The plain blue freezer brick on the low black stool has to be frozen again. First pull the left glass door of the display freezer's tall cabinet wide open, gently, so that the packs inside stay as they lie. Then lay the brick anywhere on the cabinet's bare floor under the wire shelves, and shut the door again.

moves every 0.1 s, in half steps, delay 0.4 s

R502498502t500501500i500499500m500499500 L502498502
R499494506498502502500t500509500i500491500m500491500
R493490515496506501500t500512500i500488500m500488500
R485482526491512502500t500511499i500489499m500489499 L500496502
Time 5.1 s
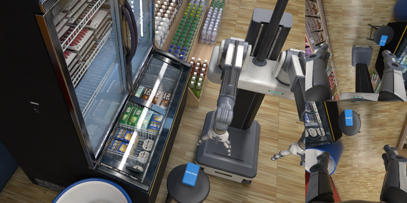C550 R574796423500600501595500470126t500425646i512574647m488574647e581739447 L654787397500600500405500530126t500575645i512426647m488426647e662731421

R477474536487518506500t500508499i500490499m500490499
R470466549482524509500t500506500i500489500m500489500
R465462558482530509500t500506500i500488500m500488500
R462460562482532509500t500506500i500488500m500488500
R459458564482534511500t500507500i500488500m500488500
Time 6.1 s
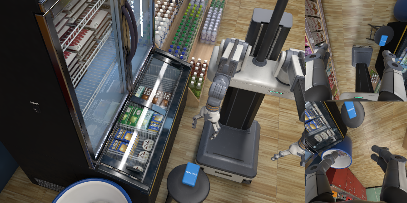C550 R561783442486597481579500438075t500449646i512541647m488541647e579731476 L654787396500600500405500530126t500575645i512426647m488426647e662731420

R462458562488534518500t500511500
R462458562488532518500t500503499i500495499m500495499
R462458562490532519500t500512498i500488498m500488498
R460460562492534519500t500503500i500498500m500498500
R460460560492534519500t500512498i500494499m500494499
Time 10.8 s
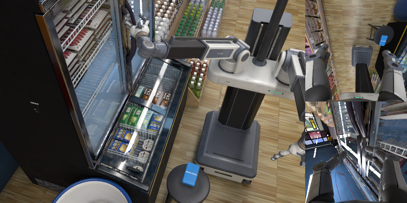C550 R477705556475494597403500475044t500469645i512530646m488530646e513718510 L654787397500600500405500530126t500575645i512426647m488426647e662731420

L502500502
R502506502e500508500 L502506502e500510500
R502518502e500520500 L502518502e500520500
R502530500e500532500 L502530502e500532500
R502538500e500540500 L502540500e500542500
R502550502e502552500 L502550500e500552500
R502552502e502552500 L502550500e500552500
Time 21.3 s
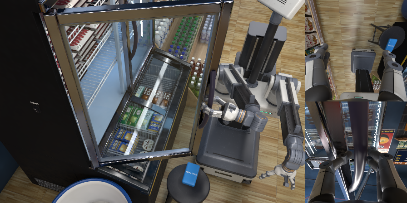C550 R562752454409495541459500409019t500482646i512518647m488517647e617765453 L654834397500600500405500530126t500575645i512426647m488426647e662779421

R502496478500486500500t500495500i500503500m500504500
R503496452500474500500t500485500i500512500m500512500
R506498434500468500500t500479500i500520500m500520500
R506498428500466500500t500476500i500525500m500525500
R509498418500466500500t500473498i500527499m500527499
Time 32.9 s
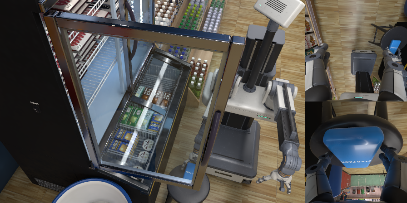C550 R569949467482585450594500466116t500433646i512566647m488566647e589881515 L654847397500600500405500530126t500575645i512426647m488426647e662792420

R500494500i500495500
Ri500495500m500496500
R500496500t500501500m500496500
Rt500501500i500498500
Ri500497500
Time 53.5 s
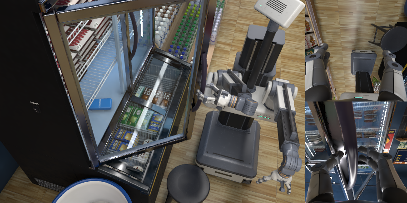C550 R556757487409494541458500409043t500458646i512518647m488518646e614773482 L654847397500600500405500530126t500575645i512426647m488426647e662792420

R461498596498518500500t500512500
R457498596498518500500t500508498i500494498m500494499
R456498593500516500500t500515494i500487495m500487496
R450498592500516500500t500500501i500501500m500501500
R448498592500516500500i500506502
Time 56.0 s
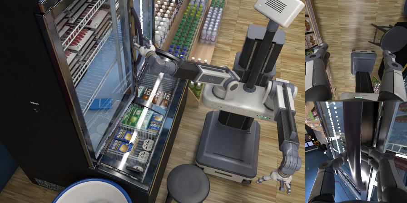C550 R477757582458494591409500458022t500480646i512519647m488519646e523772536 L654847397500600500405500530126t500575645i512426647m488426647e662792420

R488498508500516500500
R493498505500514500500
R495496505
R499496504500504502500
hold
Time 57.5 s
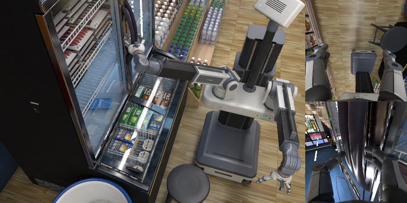C550 R470757586476494597403500476047t500465645i512528647m488529646e507771535 L654847397500600500405500530126t500575645i512426647m488426647e662792420

R512500456
R519500441i500499500
R528500428i500499500
R533502421m500499499
R538502418
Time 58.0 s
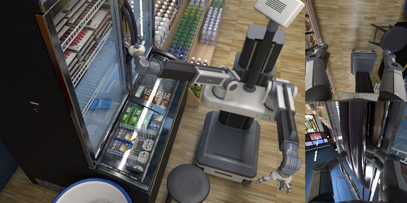C550 R471757581475494597403500475046t500468645i512531646m488531647e508771531 L654847397500600500405500530126t500575645i512426647m488426647e662792420

R540502418
R536502429
R529500444
R521500465
R512498482
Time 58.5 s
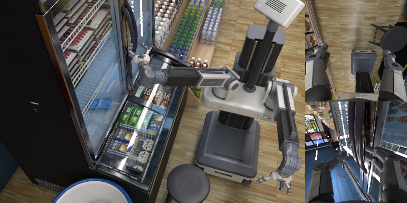C550 R480758560475494597403500475045t500469645i512530646m488530646e515772514 L654847397500600500405500530126t500575645i512426647m488426647e662792420

R505498493
hold
hold
hold
hold
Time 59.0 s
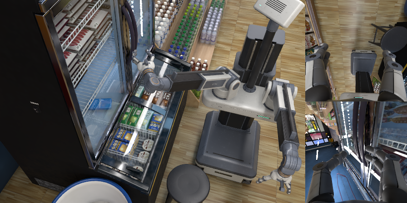C550 R484759551475494597403500475045t500469645i512530646m488530646e518772506 L654847397500600500405500530126t500575645i512426647m488426647e662792420

hold
hold
hold
hold
hold
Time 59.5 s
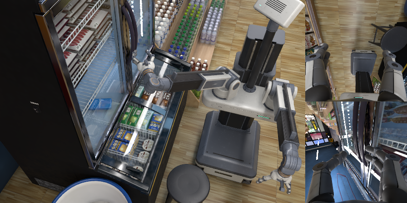C550 R484759551476494597403500475045t500469645i512530646m488530646e518772506 L654847397500600500405500530126t500575645i512426647m488426647e662792420

done
